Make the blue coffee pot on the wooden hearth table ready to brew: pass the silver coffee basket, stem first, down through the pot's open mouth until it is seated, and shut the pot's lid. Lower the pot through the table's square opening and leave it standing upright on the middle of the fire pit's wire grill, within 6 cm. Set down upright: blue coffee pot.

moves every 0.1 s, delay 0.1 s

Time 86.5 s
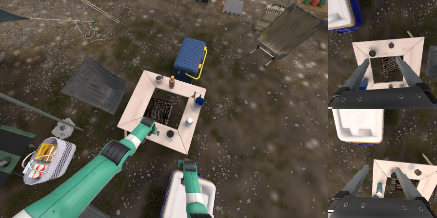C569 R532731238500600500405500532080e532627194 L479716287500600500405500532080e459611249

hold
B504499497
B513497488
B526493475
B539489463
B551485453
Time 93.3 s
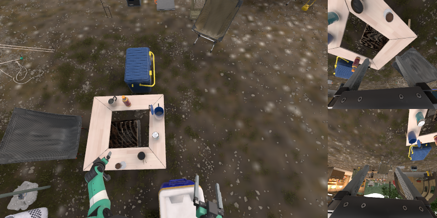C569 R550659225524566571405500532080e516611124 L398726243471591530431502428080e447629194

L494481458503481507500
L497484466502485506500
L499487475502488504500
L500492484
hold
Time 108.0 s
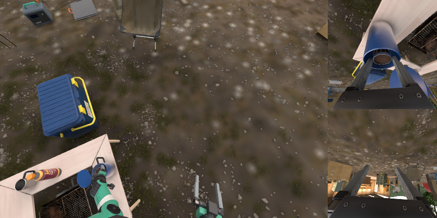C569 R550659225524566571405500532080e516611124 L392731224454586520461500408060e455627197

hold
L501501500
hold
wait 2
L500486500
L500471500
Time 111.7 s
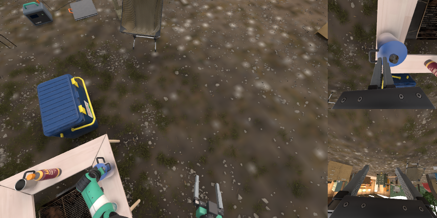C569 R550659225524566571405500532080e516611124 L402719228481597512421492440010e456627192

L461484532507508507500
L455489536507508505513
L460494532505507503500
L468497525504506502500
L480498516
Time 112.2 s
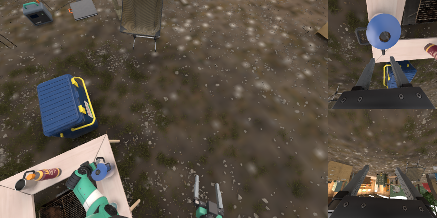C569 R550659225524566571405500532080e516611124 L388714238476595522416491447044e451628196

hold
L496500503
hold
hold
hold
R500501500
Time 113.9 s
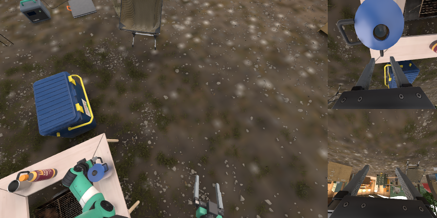C569 R550659225524566571405500532080e516611124 L384714241476594524414491449044e447629199

L498510503497500498495
L496521506494500496490
L495533507490500491500
L495539507488500488492
L496539505488501486500
L498535504489501486497
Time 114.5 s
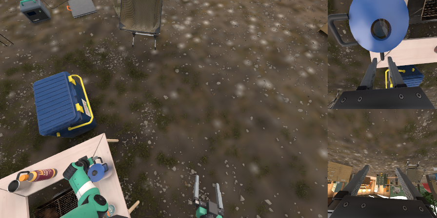C569 R550659225524566571405500532080e516611124 L383722243483597517414493450031e437630204

L499531502492501489500
L500528501
L501520500
hold
hold
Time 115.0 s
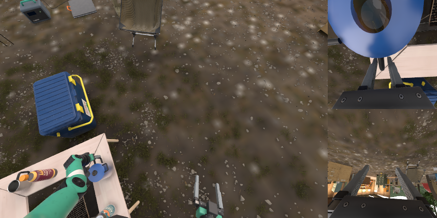C569 R550659225524566571405500532080e516611124 L382734244496600508413500451028e417626218

L501502499500500500478
hold
hold
L500500500
hold
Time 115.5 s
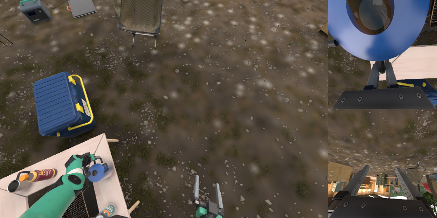C569 R550659225524566571405500532080e516611124 L382736244496600507413500451013e415625219

hold
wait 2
L496492497500501500500
L492484493500504500500
L482482482500509500500
L473487472499514500500
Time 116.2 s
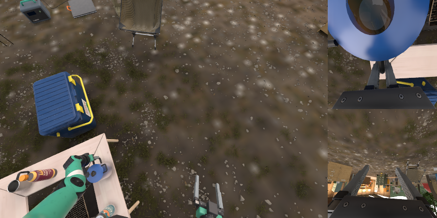C569 R550659225524566571405500532080e516611124 L381733243496600508412500453012e417626217

L467492464499518500500
L466496461498519500500
L472497463498517500500
L479498469498513500500
L487499479
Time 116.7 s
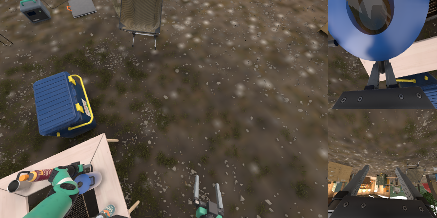C569 R550659225524566571405500532080e516611124 L370731230497600510404500473012e413625212

L493499489498504499500
hold
hold
hold
hold
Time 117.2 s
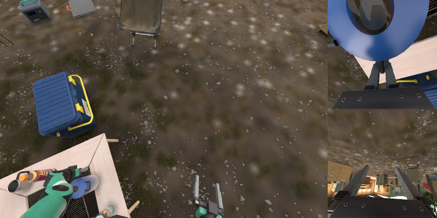C569 R550659225524566571405500532080e516611124 L368731226498600509402500478012e409624211

L500499500498500500500
B497506506
B492516516
B486528529
B481539540
B476549549
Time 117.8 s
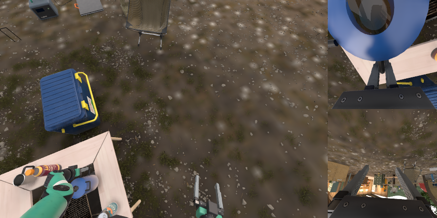C569 R550659225524566571405500532080e517611124 L369731226498600508402500478012e412624212

L498499499 B471556557
B468561562
B467563564
B467562564
B469559561
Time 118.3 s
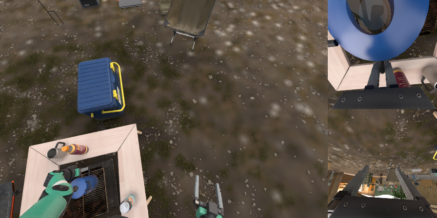C569 R550659225524566571405500532080e516611124 L368731226498600509402500478012e409624211

B471554556
L501500498498500500500 B476547549
B481538539
B487527528
L503500501 B492515516
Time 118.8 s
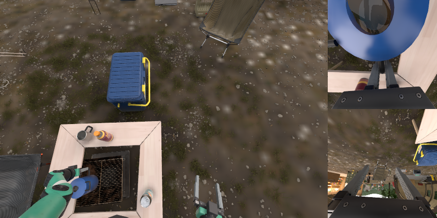C569 R550659225524566571405500533080e517611124 L368731226498600508402500479012e411624212

hold
hold
hold
hold
hold
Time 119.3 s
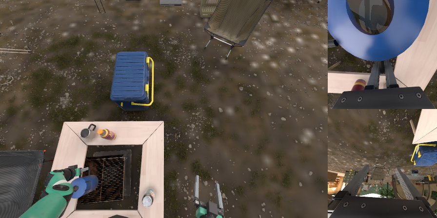C569 R550659225524566571405500532080e516611124 L368731226498600508402500478012e409624211

hold
hold
L500499500
R499503500e500503500 L499502500e502504499
R500509500e500509500 L499508500e502510499
R500517500e500517500 L500516500e502518499
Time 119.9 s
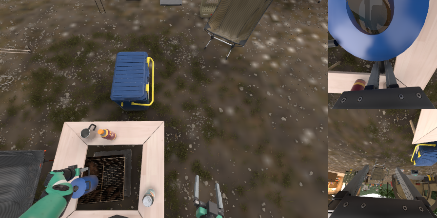C569 R550659225524566571405500532080e516611124 L368731226498600508402500478012e409624211

R500526500e500524500 L500524500e499523500
R500533500e500528501 L500532500e491524502
R500536500e500530501 L499535500e487524504
R499534500e500531500 L498534500e491526502
R499533500e500531500 L498532499e494528501
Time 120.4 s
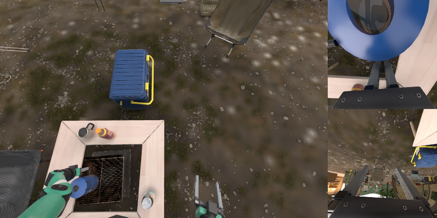C569 R550660225524566571405500532080e516611124 L368732226498600508402500479012e407623212

R500531500e500531500 L499531499e499530500
R500532500e500531500 L500531499e498530501
R500531500e500531500 L499530500e499530500
R500530500e500530500 L499529500e502531499
R500530500e500530500 L499529500e502532499
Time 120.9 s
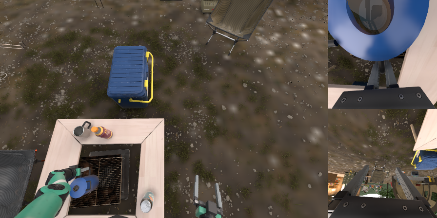C569 R550660225524566571405500532080e516611124 L368732226498600508402500478012e406623212

R500530500e500531500 L499529500e502532499
R500531500e500531500 L500531500e499530500
R499530500e500531500 L499529500e502532499
R499526500e500530499 L499525500e511536497
R499519500e500524499 L499518499e511530497
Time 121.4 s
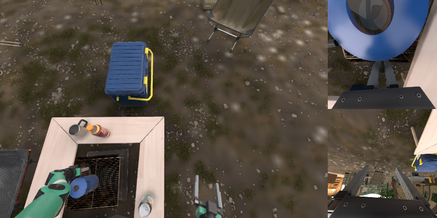C569 R550660225524566571405500532080e516611124 L368732226498600508402500478012e406623212

R500510500 L500510499
hold
hold
hold
hold
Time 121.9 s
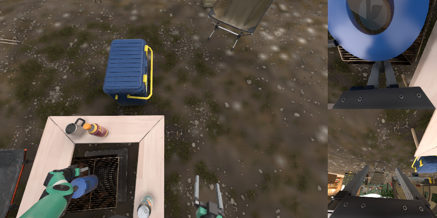C569 R550659225524566571405500532080e516611124 L368731226498600508402500479012e409624211

R500501500 L500500500
R500502500 L500501500e499502500
R499504500 L499502500e499503500
R499505500 L499503500e500505500
R499506500 L500504499e500505500
R500506500 L500505499e500506500
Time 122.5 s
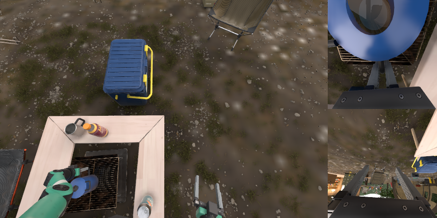C569 R550659225524566571405500532080e516610124 L368731227498600508402500479012e409624211

R500506500 L500505499e500506500
R500506500 L499505500e499506500
R500505500 L499504500e499505500
R500499500e501498500 L500498500e502500499
hold
